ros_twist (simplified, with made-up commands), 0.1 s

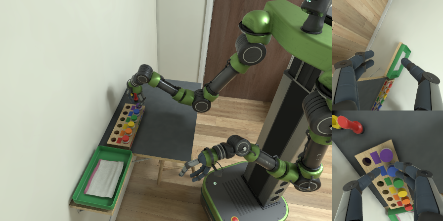R 581 -468 98, 0 0 -100, -68 73 0, 31, tips 0 -24 145, 12 23 146, -12 24 147. L 499 110 162, 71 0 -71, 71 0 71, 60, tips 0 39 145, 12 -38 146, -12 -38 147. Base. Camera 764 595 1045, -24 -69 -69, -95 33 0

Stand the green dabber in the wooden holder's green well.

right_twist: {linear: {x: -0.054, y: -0.152, z: 0.014}, angular: {x: 0.01, y: 0.00, z: -0.52}}
right_gripper: {position: 0.026}
right_thumb: {thumb_x: 0.000, thumb_y: 0.000, thumb_z: 0.000}
right_index: {index_x: 0.000, index_y: -0.021, index_z: -0.009}
right_middle: {middle_x: 0.000, middle_y: -0.013, middle_z: -0.005}
left_twist: {linear: {x: 0.000, y: 0.000, z: 0.000}, angular: {x: 0.00, y: 0.00, z: 0.00}}
left_gripper: {position: 0.060}
left_thumb: {thumb_x: 0.000, thumb_y: 0.000, thumb_z: 0.000}
left_index: {index_x: 0.000, index_y: 0.000, index_z: 0.000}
left_middle: {middle_x: 0.000, middle_y: 0.000, middle_z: 0.000}
cmd_vel: {linear: {x: 0.000, y: 0.000}, angular: {z: 0.00}}
